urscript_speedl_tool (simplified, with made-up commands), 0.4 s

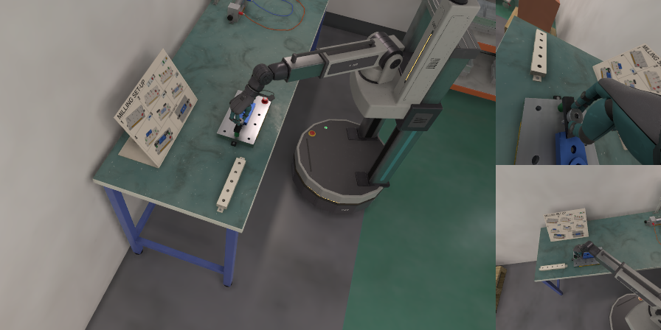R 60 1325 1117, 1 100 -1, -81 0 -59, 22, tips 14 28 122, 24 63 123, 7 67 123, -8 28 65, -17 31 57. Base. Camera 1415, 6 83 55, 100 -7 0

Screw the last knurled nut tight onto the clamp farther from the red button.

speedl(in_tool([-0.002, 0.001, 0.000, 0.00, -0.01, 0.92]), a=5)
rq_move(237)
set_thumb([0.000, 0.000, 0.000])
set_index([0.000, 0.000, 0.000])
set_middle([0.000, 0.000, 0.000])
set_ring([0.000, 0.000, 0.000])
set_little([0.000, 0.000, 0.000])
set_base([0.000, 0.000, 0.000])
